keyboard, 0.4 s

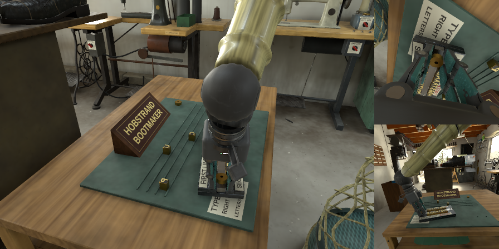R 73 373 423, 4 96 29, -99 0 14, 24. Base. Camera 432, 0 50 86, 100 0 0

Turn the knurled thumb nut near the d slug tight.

> d1 r1 w1 k1 q21 l7 z10
